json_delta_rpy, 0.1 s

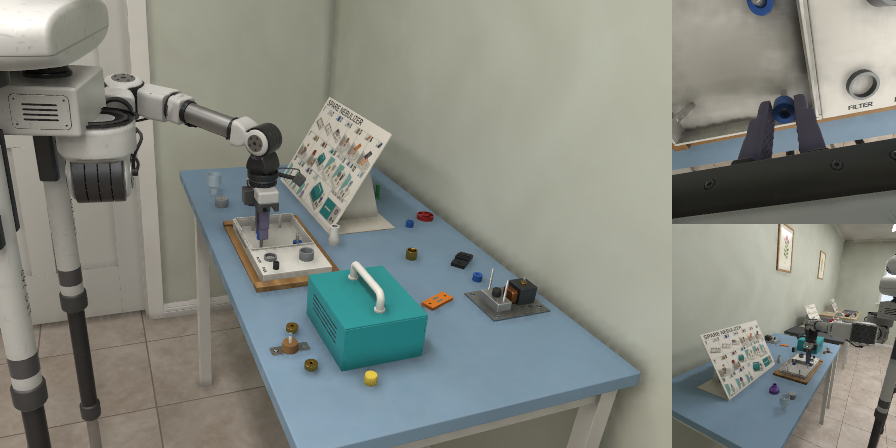R 543 190 898, 0 1 -100, 23 -97 0, 21. Base. Camera 494 -1066 1490, 16 90 -41, 99 -14 7

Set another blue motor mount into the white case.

{"arm": {"position": {"x": -0.1, "y": 0.0, "z": -6.8}, "grip": 0.00}}
